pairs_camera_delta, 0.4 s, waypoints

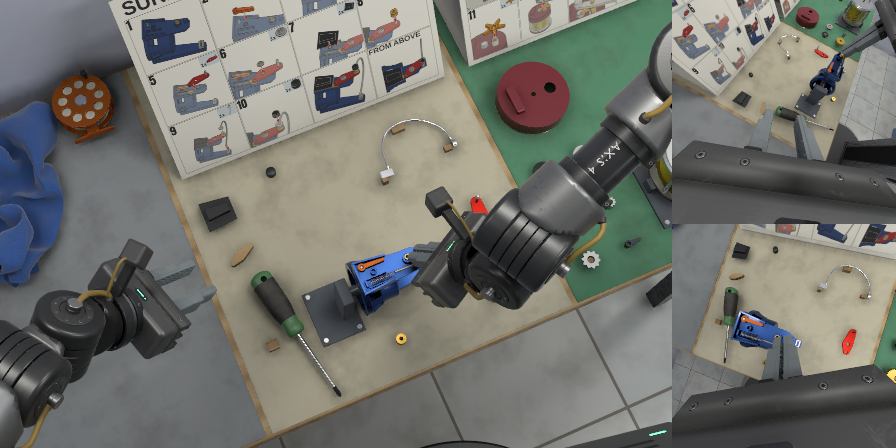R 108 40 1270, -39 -2 92, 61 -76 25, 2. L -168 69 1199, 54 -22 81, 66 72 -24, 30. Base. Camera 1372, -1 -31 -95

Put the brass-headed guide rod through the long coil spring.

R: position x=-5 y=+2 z=+2 grip=-2 | L: position x=+0 y=+0 z=+0 | base forward=+0 left=+0 turn_left=+0.0
